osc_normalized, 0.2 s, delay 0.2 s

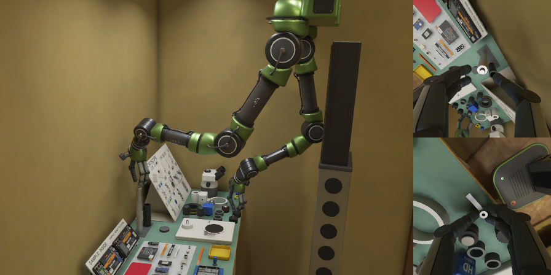R 324 -190 797, -1 0 -100, -90 43 1, 10, tips 0 -13 145, 12 15 147, -12 12 147. L 651 203 1028, -4 2 -100, 87 -50 -5, 38, tips 0 28 146, 12 -27 147, -12 -27 147. Base. Camera -105 1579 1591, 31 -92 -23, -95 -32 3

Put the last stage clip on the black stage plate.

[0.000, 0.000, 0.000, 0.000, 0.000, 0.000, 1.00, 0.000, 0.041, -0.017, 0.000, -0.034, -0.014, 0.000, -0.039, -0.013, 0.000, 0.000, 0.000, 0.000, 0.000, 0.000, 0.40, 0.000, 0.000, 0.000, 0.000, 0.000, 0.000, 0.000, 0.000, 0.000, 0.000, 0.000, 0.000]
